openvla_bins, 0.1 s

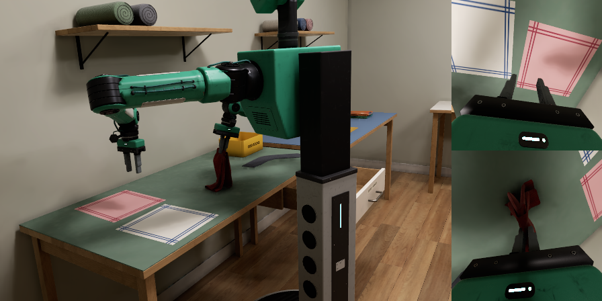R -16 3 1821, -21 97 13, -91 -14 -40, 7. L -362 74 1559, 6 97 23, -81 -8 57, 44. Base. Camera 1387, -6 -97 -24

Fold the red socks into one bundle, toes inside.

142 135 135 127 127 132 15 128 128 128 128 128 128 103 128 128 128
